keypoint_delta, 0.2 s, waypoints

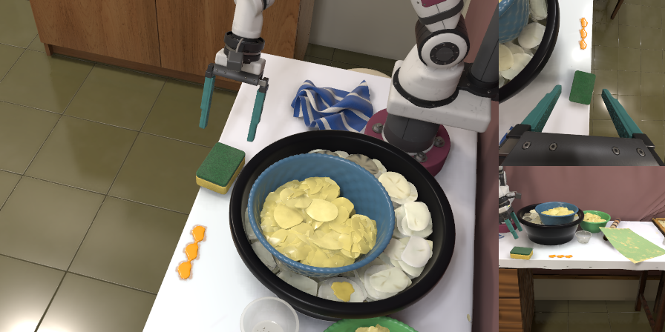R -6 823 787, -15 91 -37, -95 -4 30, 80. Camera 944, 3 76 65, 100 -4 0

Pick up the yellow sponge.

R501525506492496489500504510
